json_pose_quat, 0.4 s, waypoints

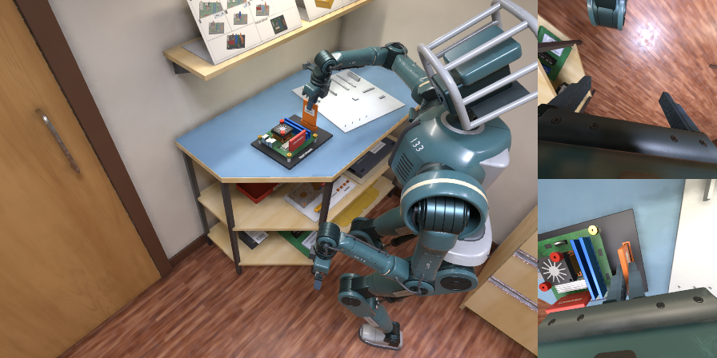R 472 -322 920, 19 -9 -98, -44 -90 -1, 6. L 290 229 670, 0 0 -100, 0 100 0, 110. Base. Camera 274 792 1697, 22 -65 -73, -95 -31 -2
{"right": {"position": [0.472, -0.322, 0.920], "rotation": [0.021, 0.968, -0.226, 0.103], "gripper": 0.006}, "left": {"position": [0.290, 0.229, 0.670], "rotation": [0.000, 0.000, -1.000, 0.000], "gripper": 0.110}, "base": [0.000, 0.000, 0.000]}

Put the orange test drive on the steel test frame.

{"right": {"position": [0.472, -0.322, 0.902], "gripper": 0.000}}
